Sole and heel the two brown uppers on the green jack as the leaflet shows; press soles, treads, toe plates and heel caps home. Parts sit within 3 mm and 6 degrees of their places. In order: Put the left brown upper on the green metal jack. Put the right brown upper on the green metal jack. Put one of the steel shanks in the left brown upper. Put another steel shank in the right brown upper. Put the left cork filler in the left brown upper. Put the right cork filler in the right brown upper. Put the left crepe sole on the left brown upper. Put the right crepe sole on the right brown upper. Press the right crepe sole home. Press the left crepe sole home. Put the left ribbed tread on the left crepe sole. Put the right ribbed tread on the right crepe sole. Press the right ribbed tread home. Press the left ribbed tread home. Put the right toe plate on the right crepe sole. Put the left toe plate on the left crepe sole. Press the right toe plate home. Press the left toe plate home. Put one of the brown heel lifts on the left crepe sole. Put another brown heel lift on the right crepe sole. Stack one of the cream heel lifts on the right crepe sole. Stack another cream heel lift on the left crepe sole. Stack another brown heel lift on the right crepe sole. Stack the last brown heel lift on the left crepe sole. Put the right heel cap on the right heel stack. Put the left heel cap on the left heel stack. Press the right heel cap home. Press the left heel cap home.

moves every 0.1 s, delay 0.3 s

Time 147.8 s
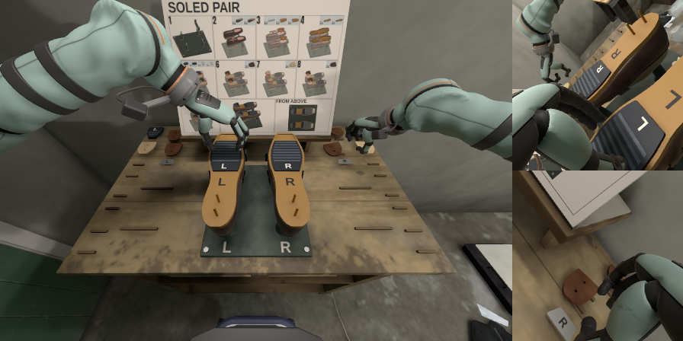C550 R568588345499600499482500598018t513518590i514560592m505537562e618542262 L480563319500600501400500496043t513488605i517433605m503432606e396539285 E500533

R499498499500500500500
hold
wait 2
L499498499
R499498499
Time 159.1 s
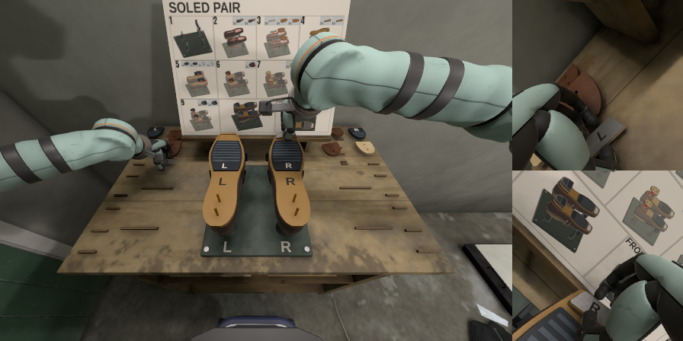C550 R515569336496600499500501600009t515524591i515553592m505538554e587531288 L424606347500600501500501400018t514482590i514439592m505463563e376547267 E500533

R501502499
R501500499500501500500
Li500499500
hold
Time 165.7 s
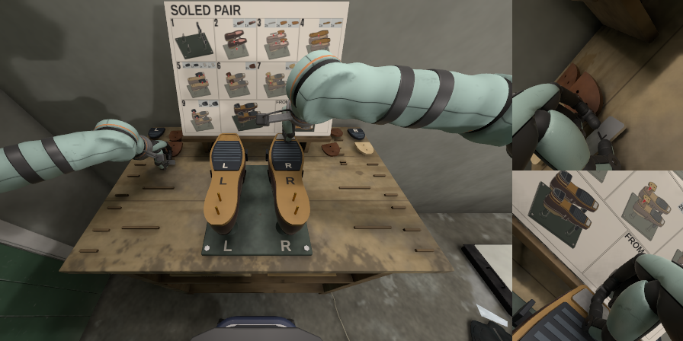C549 R516571337499600506502494600000t514534589i516542589m505537557e587532289 L424606348500600501500501400009t515476590i515447592m505463554e377548269 E500533

hold
R501510500m500501498
R501500500
R501491500
R501483500t505523481i505479480
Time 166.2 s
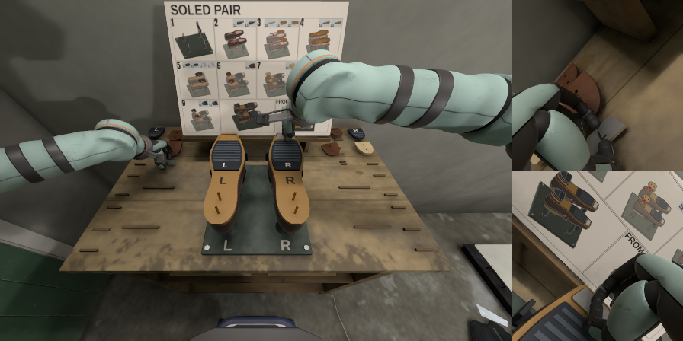C549 R515571337499600506502494600000t514534588i517542589m505538554e587532290 L424606348500600501500501400009t515476590i515447592m505463554e377548269 E500533

R500482498t505523481
Rt505522483i505480482
Rm500500501
Rt505521484i505481483
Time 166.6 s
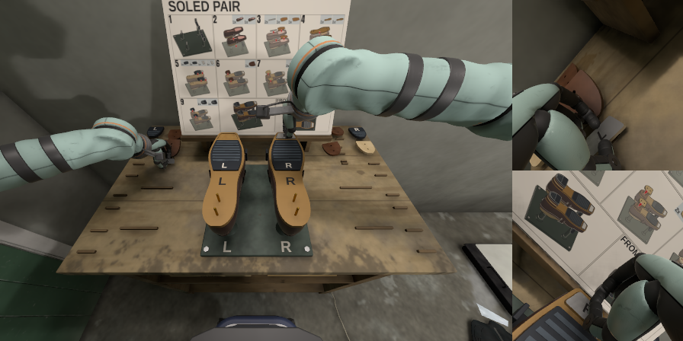C550 R516567336500600505502495600000t514535590i516542591m505538552e587529287 L424606347500600500500500400009t515476590i515447591m505463554e376547267 E500533

Rt504519486i504483485
hold
Rt504517487i504485487m500500499
Rt503514489i503487489m500500498
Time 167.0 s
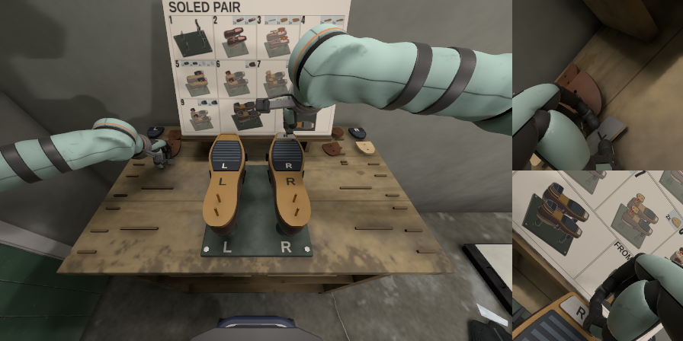C550 R515566336500600505502495600000t514535590i516542591m505538553e587528287 L424606347500600500500500400009t515476590i515447592m505463554e376547267 E500533

Rt503512491i503489491
Rt502509493i502492493m500501498
R502498499t502504496i502496496m500501498
R508498497t501499499i501501500
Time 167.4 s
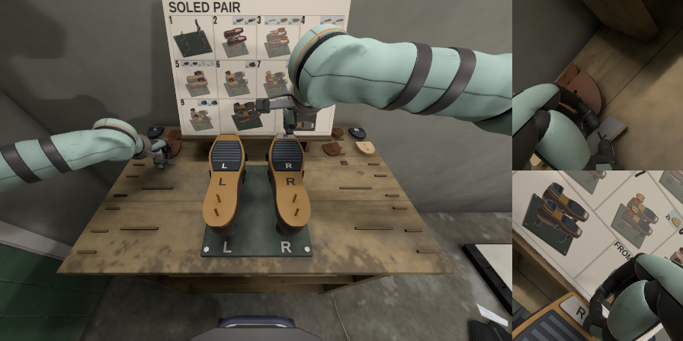C550 R515566336500600505502495600000t514535590i516542591m505538552e587528287 L424606347500600500500500400009t515476590i515447592m505463554e376547267 E500533

R515499495498500500500i500501500m500499502
R521502493497500500500m500498504
R523506493497499500500m500498505
R519510494t501507496i500494496m500499504
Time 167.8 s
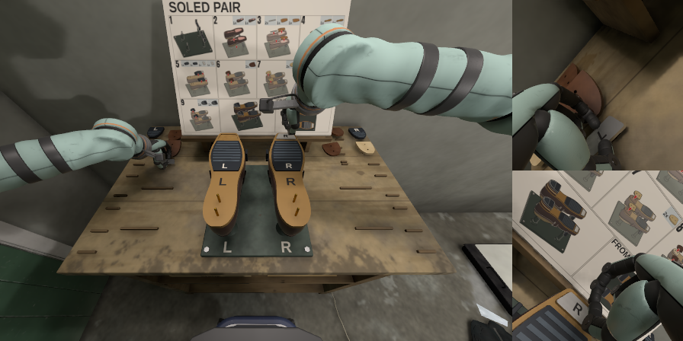C550 R518565335500600504502496600000t515534589i519542590m505539550e588528286 L424606347500600500500500400009t515476590i515447592m505463554e377547267 E500533

R512511496498500500500t503516489i503485488
R505512497t505522482i505481481m500501500
R501510498t504518486i504484485m500500498
R499506499t503513490i504488490
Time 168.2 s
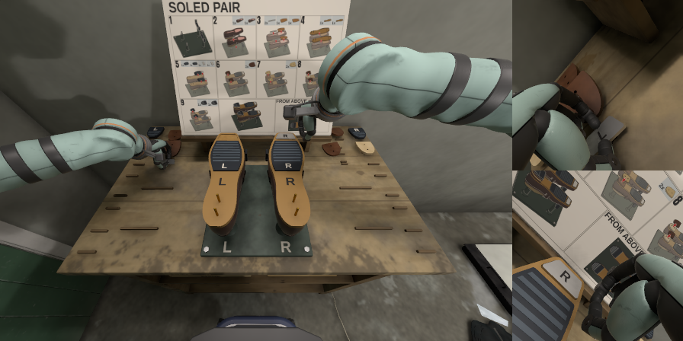C550 R526569333500600501501499600000t515534589i517543590m505537555e596530282 L424606347500600500500500400009t515476590i515447592m505463554e376547267 E500533

R497501500t502509494i503492494m500500498
R496499499t501504497i502496497m500500498
R497498499t500499500i501500500m500500498
Rt500497501i501502501m500501498
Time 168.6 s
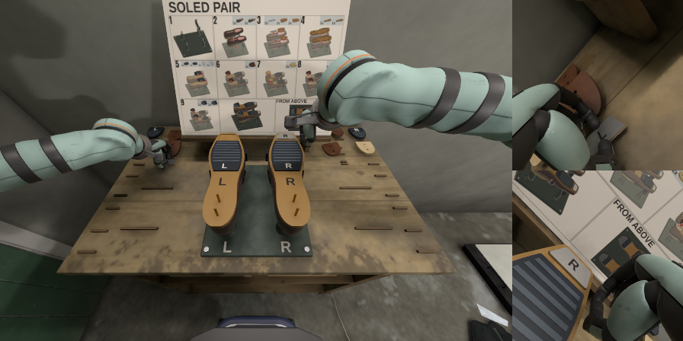C550 R526573332500600500501500600000t514535588i516542590m505537554e597532282 L424606347500600500500500400009t515476590i515447592m505463554e376547267 E500533

Rm500501501 Lt499498499m500499500
R500499499t500499500i499500500m500500503
Rt502511493i502490493m500499504
Rt504521485i504482484
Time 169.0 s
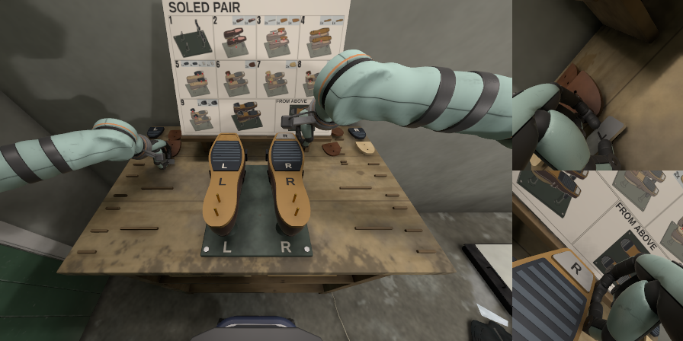C550 R525573332500600500501500600000t514533589i518544590m506538552e596532283 L424606347500600500500500400009t515476590i515447592m505463554e376547267 E500533

Rt505522483i505481482m500500499
Rt504519487i505484486m500500498
Rt503514490i504488490
Rt502509493i503491493m500500498
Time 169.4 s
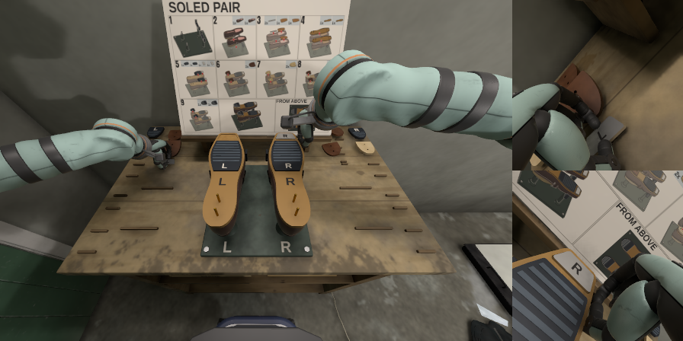C550 R525573332500600500501500600000t514535588i516542589m506537555e596532283 L424606347500600500500500400009t515476590i515447592m505462554e376547267 E500533

Rt502505497i502495497m500500498
R500498499t501500499i501499499m500500498
Rt500497501i500502501m500501499
Ri498503501m500501501
R500499499i499502501m500500503
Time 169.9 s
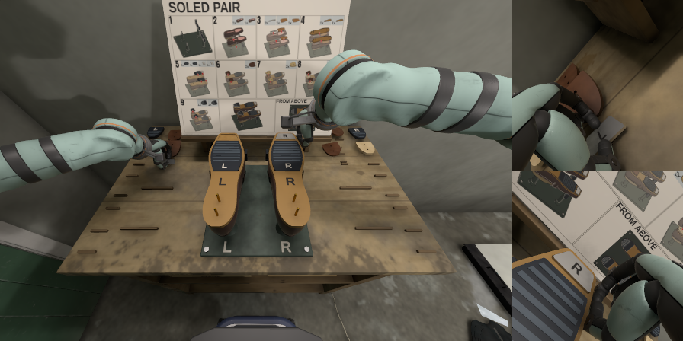C550 R525573332500600500501500600000t515535588i519542590m506537552e596532283 L424606347500600500500500400009t515476590i515447592m505462554e376547267 E500533

Rt501507497i501494497m500499504
Rt503517489i503485488
Rt505523482i503480481m500500501
Rt504519485i501484487m500501498
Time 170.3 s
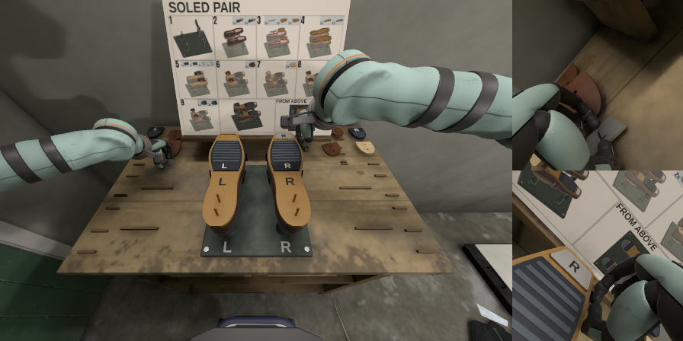C550 R525573332500600500501500600000t514532589i518544591m506537553e595532283 L424606347500600500500500400009t515476590i515447592m505462554e376547267 E500533

Rt504515489i503486489m500500498
Rt504511492i503489492m500500498 L500498499
R504499499t504507495i503493495m500500498 L500494499
R506496499t503502498i502497498m500500498 L501489499
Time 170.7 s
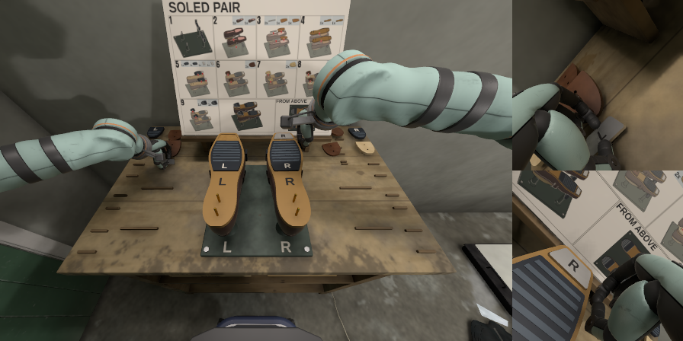C550 R525573332500600500501500600000t512536588i517542590m506537554e595532283 L424606347500600500500500400009t515476590i515447592m505462554e376547267 E500533

R504489498t502498501i501502501m500500498 L501486499
R502482498t502497501m500501500 L502483498
R505476499m500500502 L504476494
R513475500500499499500t501500499i500500499m500500504 L508469490
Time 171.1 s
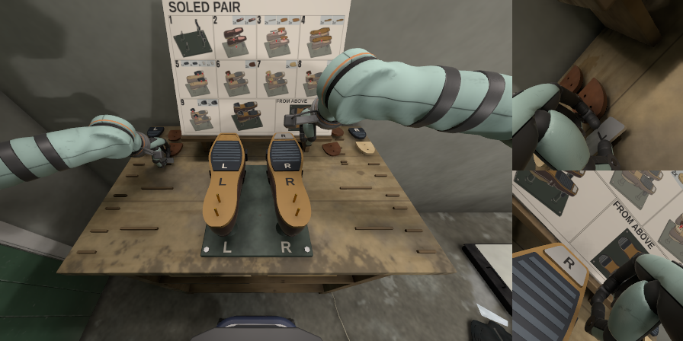C550 R526572332500600500501500600000t513535588i517542590m506537552e597532282 L424603347500600500500500400009t514476590i515447592m505462554e376547266 E500533

R527486502t502512493i502490492m500499504 L515463483
R540499504500499499500t504521485i504482484 L523459479
R545509505500499499500t505522483i505481482m500500499 L529459479499501500500
R544513507500499498500t504517487i505484487m500500498 L534462481
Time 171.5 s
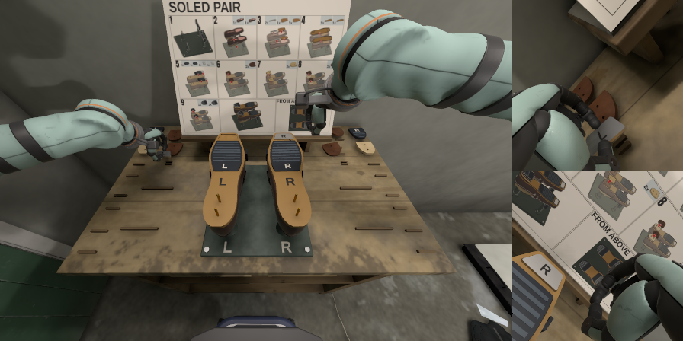C550 R530563333501600500501500600000t514533589i517544590m506537554e598527280 L427593344500600501500501400009t514476591i515447592m505462554e376542265 E500533

R542516511t503513490i504487490 L538466486e517484518
R538517516500500498500t502509494i503491494m500500498 L542468491
R532520523500500498500t502505497i502495497m500500498 L546472496
R525523528500499498500t501500499i502499499m500500498 L548478500
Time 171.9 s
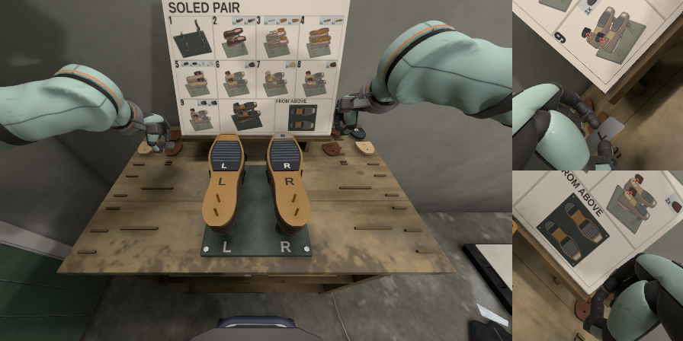C550 R549568336502600499499501600000t514535588i516543590m506537554e609531271 L439576336500600500499500400009t514476591i515447592m505462554e377535267 E500533

R516525533t500497501i500502501m500501499 L550484502
R508526534501499498500m500501501 L549489502501501500500
R503525530m500500503 L545498502
R500522524501500498500t501506497i501494497m500499504 L536505502
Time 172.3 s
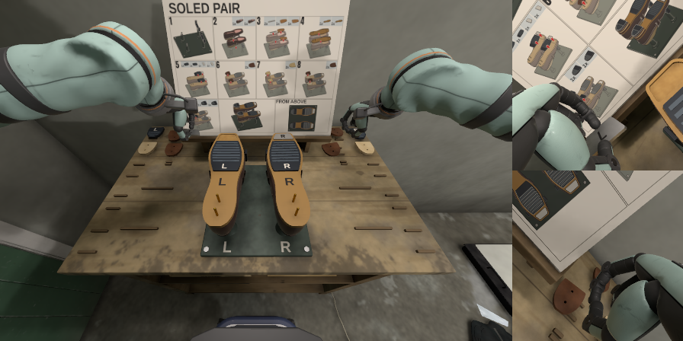C550 R562578347505600498498502600000t514535588i519542590m506537552e612537269 L460565335500600500499500400009t514476590i515447592m505462554e389529278 E500533

R498517515t503517489i503485488 L520511500
R497511507t500498502i498502502m500500508 L507512499
R497505502t500499502i497503502 L501507498
Rt501496501i499504501 L499501498
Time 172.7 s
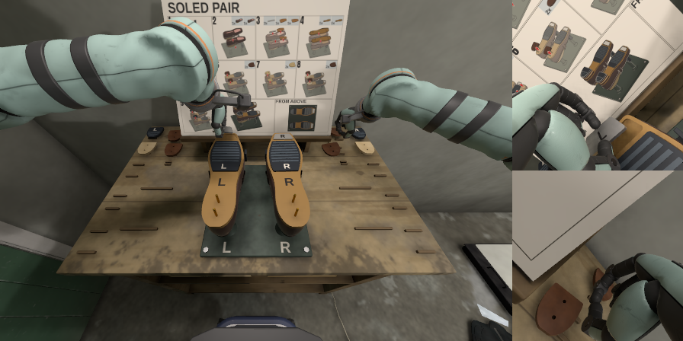C550 R564589359507600499498502600000t514534588i519542590m506537555e607545275 L478566336499600500498500400009t514476591i515447592m505462554e405526287 E500533

Rt501499499i500500499m499500500
Rt502510493i502490493m500500497
Rt504520485i504482485
Rt504521484i505481483m500500497
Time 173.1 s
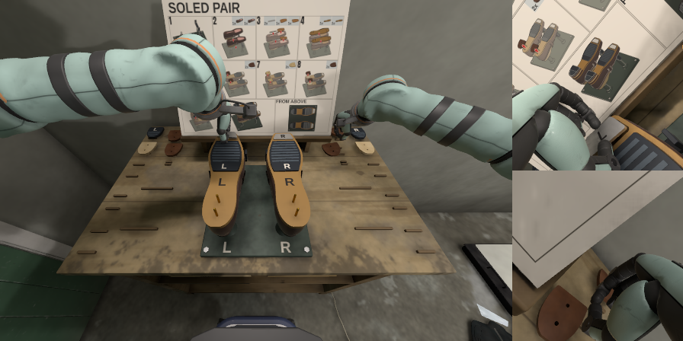C550 R564591361507600499498501600000t514533589i516545591m506537562e606547277 L479569336500600500498500400009t514476591i515447592m505462554e407528289 E500533

R498497498t503517488i504485488m500500497
Rt503513492i504489492 L498499499
Rt502508494i503492494m500500497
Rt501504497i502496497
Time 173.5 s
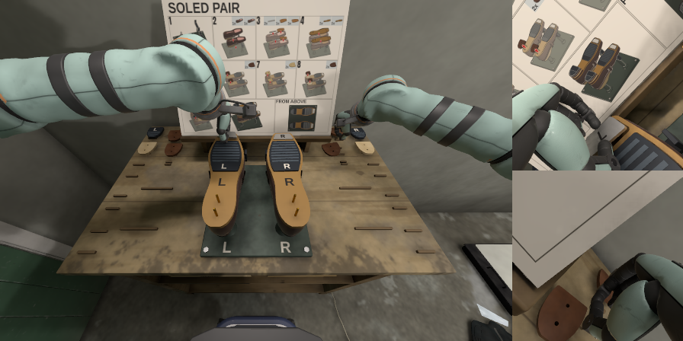C550 R564591361507600499498501600000t514535588i516543589m506537558e606547277 L479569336500600500498500400009t514476590i515447592m505462554e406528289 E500533

Rt501499500i501500500m500500498
Rt500496501i500503502m500500498
Rt500495503i498505504m500500499 L500498498
Rt500487510i498513511m499498512
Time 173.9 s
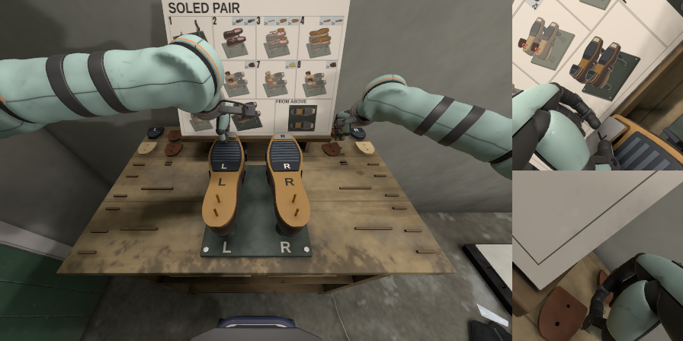C550 R564591361507600499498501600000t515535588i518543590m506537555e606547277 L478569336500600500498500400009t514476591i515447592m505462554e406528289 E500533

Rt500473516i499532516m498511538
Rt498464513i501538511m498535549
Rt499470506i502532501m499550538
Rt498479499i502517496m499545517
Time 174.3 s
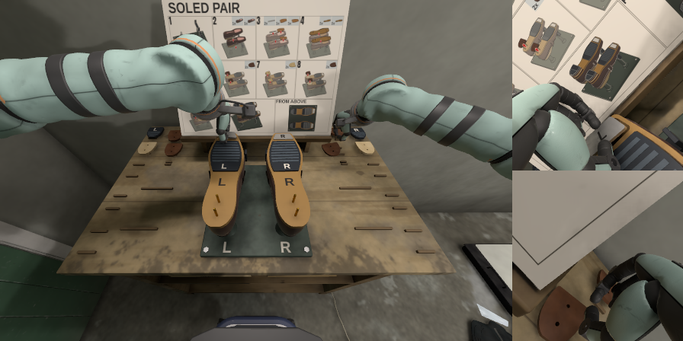C550 R564591361507600499498501600004t515527594i516552598m505535560e606547277 L478569335500600500498500400009t514476590i515447592m505462554e406528289 E500533

Ri501507498
Rm500512499
hold
Rt500501500i500499500m500499500
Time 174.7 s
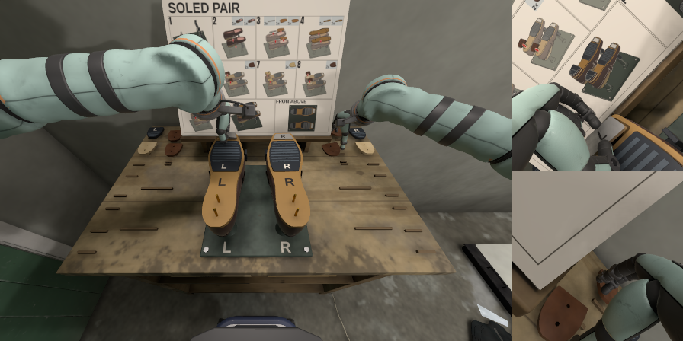C550 R564591361507600499498501600080t513492604i517587605m503582606e606547277 L478569335500600500498500400009t514476590i515447592m505462554e406528289 E500533

Rt500505501i500495501m500494500 L499499499500499499500
R499499499t500506501i500495501m500494500 L499500499500497498500
R498505499500499500500t500508501i500493501m500495500 L500501499500496498500
R498513499500497501500t500504501i500497501m500499500 L500502499500497498500
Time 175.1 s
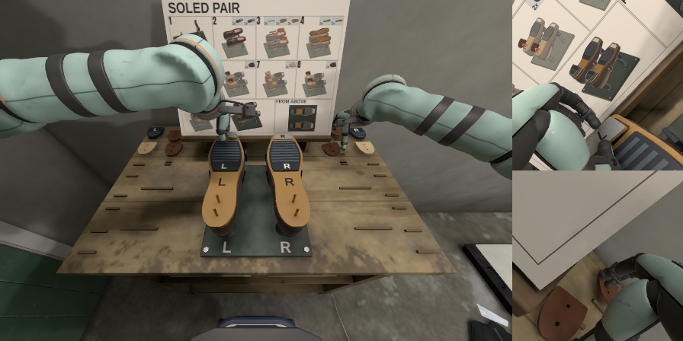C550 R564591361507600499498501600080t513490603i518588604m503588605e606547277 L478569336500600500499500400009t514476591i515447592m505462554e406528289 E500533

R498518499t500517502i500489502m500494501
R498520499500498501500t500502500i500498500m500497500e498509502
R499517499t500513501i500493501m500495500 L499499499
R500514499t500494499i500506499m500500499
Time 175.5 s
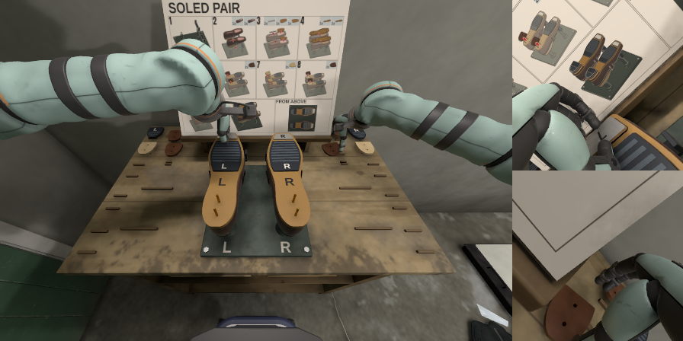C550 R563595361507600499495501600072t513497605i518582606m503583605e606548277 L479570336503600500503500400009t514476590i515447592m505462554e406529289 E500533

R500509498t500495499i500503499m500501500
Rt500493499i500503499
hold
hold
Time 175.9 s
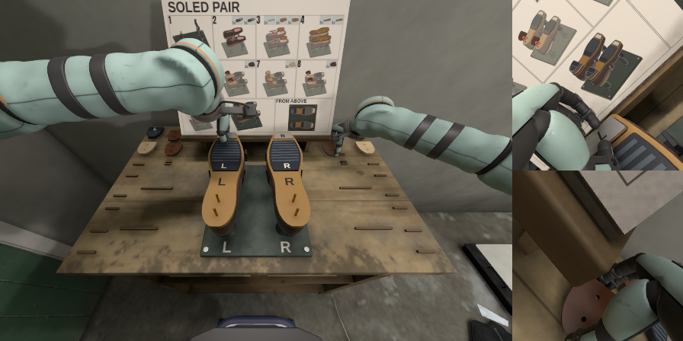C550 R563603361506600499494501600062t513504605i518579606m503579605e606551277 L478570336503600500503500400009t514476590i515447592m505462554e406529289 E500533

hold
hold
hold
R499494499 Lt500499500
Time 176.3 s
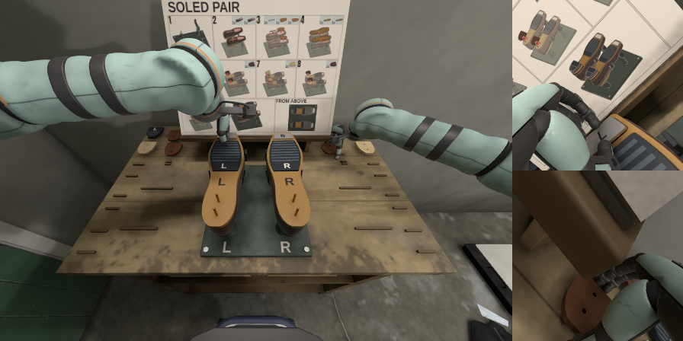C550 R563604361506600499494501600068t513499605i518580606m503580605e606552277 L478570336503600500503500400009t514476590i515447592m505462554e406529289 E500533

R499489499 Li500501500
R499484499 Lt500501500i500499500
R499480499 Lt500502500i500498500
R499479499 Lt500503500i500497500
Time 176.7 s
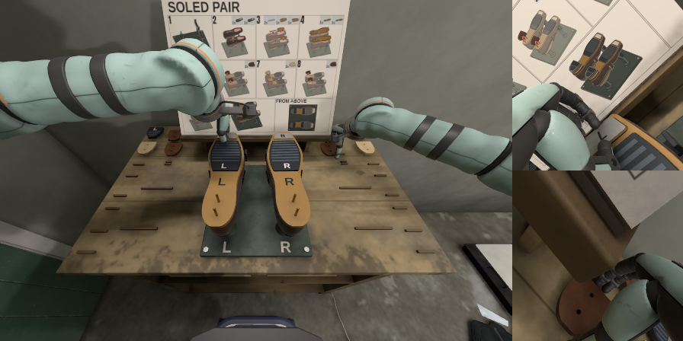C550 R563602361506600499494501600068t513499605i518580606m503580605e606552277 L478570336503600500503500400009t514476591i515447592m505462554e406529289 E500533

R498480499 L500498499t500504500i500497500
R498484499 L500494498t499506501i499496500
R498488499 L500490498t499506501
R498493498 L500491498t499502500i499497500m500501503
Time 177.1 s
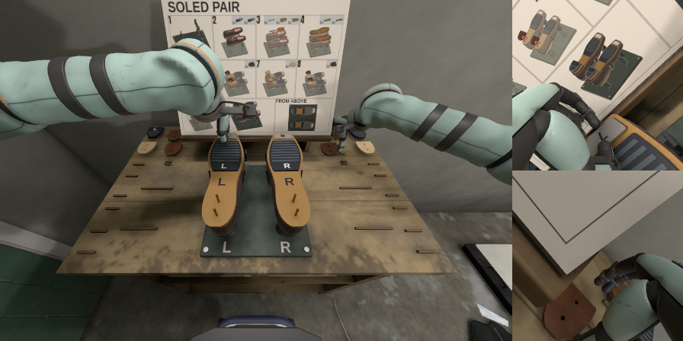C550 R563595361506600499494501600068t513499605i518580606m503580605e606548277 L478570336503600500503500400011t514477590i515445592m505462554e406529288 E500533

R499497498 Lm500501505
Lm500500505
Lm500500505
R499500499500501501500 L499499499t501497500i500503500m500500504
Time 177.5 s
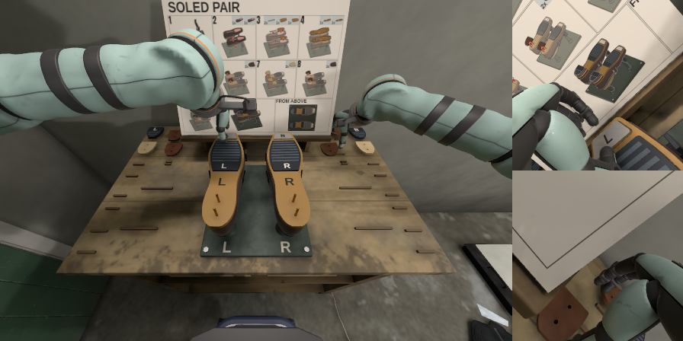C550 R562591361506600499494501600068t513499605i518580606m503580605e606547277 L479568335503600500503500400018t513482591i514441592m505463556e406527288 E500533

R498507499500502502500 Lt501495500i500505500
R498515500500504502500 Li501505500
R498519500500504502500 Li501505500
R498520499501503501500 Li501505500
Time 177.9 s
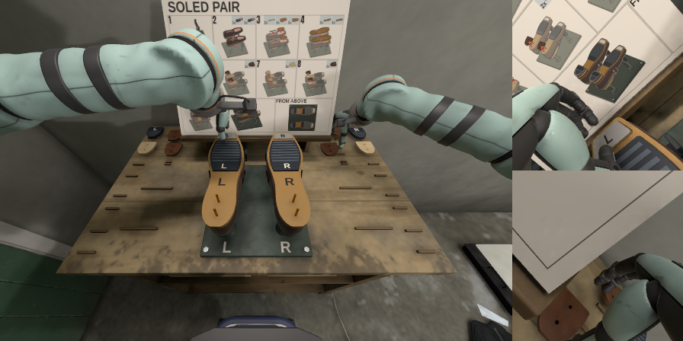C550 R562592361505600499495501600068t513499605i518580606m503580605e606547277 L479568335503600500503500400015t514480590i514442592m505463562e406527288 E500533

R499518499 Lt500498500i500505500
R500513499 Lt500498500i500505500
R500507498 Lt500497500i500505500
Lt501497500i501505500
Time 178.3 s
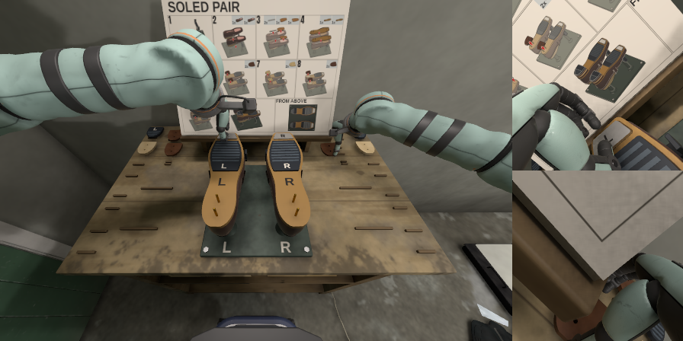C550 R561601361503600500500500600068t513499605i518580606m503580605e605551277 L479568335503600500503500400008t514476590i515448592m505463562e406527288 E500533

Lt500497500i501505500
Lt500497500i501505499
L500500500502502501500t500496500
L500502500504503502500t500496500
